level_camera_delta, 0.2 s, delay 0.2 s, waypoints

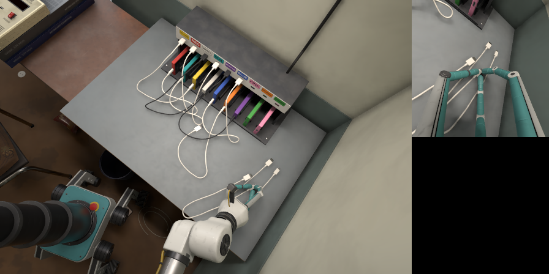R 221 824 93, 54 69 49, 76 -15 -63, 8, tips 0 -10 199, 9 6 199, -9 6 199. Base. Camera 841, 8 95 31, 100 -8 0

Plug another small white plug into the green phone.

R500502502494500497507t500494501i502501500m496501500 B500499500
